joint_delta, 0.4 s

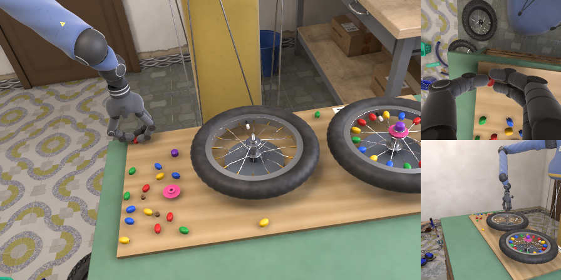R joints 74 70 -122 121 -49 -28 45, 428 -437 25, 0 0 -100, 5 100 0, 3, tips 0 -15 159, 15 5 158, -15 15 161. Torso joints 877. Camera 1359 -313 789, -74 9 -67, 22 97 -11

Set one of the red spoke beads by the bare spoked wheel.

R519484508524464501387497t500504498i500500500m500492496
